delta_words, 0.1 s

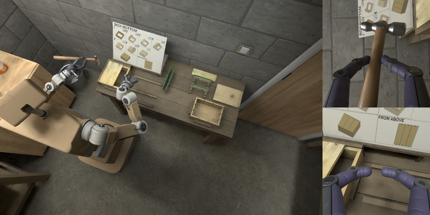R -238 1241 657, 15 56 82, 98 0 -18, 15, tips 0 -16 130, 0 16 130. L -580 1172 763, 71 -1 70, 1 100 0, 15, tips 0 15 145, 0 -17 147. Base. Camera 1385, -1 95 31, 100 1 0

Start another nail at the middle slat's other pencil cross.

R right 2 down 1 near 4 tipnear 1 cw 2t500500500i500500500 L left 5 near 1 tipaway 0 close 15t500473486i500538476 B500500500
